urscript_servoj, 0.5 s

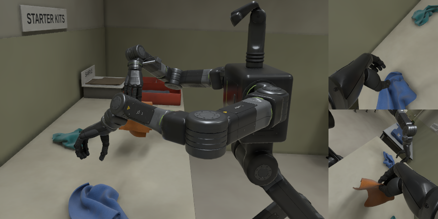R joints 77 45 -50 98 105 -90 -37, 444 -157 254, 0 0 -100, 0 100 0, 0, tips 13 35 124, 23 51 126, 1 51 126, -13 48 122, -28 49 109. L joints 91 47 -90 99 62 -55 42, 576 171 161, 8 -3 -100, -94 32 -8, 40, tips 15 -19 124, 21 -74 125, 4 -74 125, -13 -75 122, -27 -77 109. Torso joints 282. Base. Camera 398 1085 602, -5 -96 -29, -100 4 4
servoj([1.3358, 0.7776, -0.8770, 1.7072, 1.8409, -1.5768, -0.6387]) # right
rq_move(254) # right
set_thumb([0.013, 0.035, 0.124]) # right
set_index([0.023, 0.051, 0.126]) # right
set_middle([0.001, 0.051, 0.126]) # right
set_ring([-0.013, 0.048, 0.122]) # right
set_little([-0.028, 0.049, 0.109]) # right
servoj([1.5844, 0.8210, -1.5658, 1.7233, 1.0841, -0.9609, 0.7285]) # left
rq_move(149) # left
set_thumb([0.015, -0.019, 0.124]) # left
set_index([0.021, -0.074, 0.125]) # left
set_middle([0.004, -0.074, 0.125]) # left
set_ring([-0.013, -0.075, 0.122]) # left
set_little([-0.027, -0.077, 0.109]) # left
set_torso([0.282])
set_base([0.000, 0.000, 0.0000])

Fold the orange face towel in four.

servoj([1.3347, 0.7807, -0.8758, 1.7091, 1.8423, -1.5775, -0.6398]) # right
rq_move(255) # right
set_thumb([0.019, 0.069, 0.108]) # right
set_index([0.019, 0.029, 0.115]) # right
set_middle([0.005, 0.040, 0.120]) # right
servoj([1.5847, 0.8196, -1.5659, 1.7233, 1.0834, -0.9619, 0.7297]) # left
rq_move(148) # left
set_middle([0.004, -0.075, 0.126]) # left
set_ring([-0.013, -0.074, 0.121]) # left
set_little([-0.028, -0.077, 0.109]) # left
set_base([-0.003, -0.020, -0.0016])
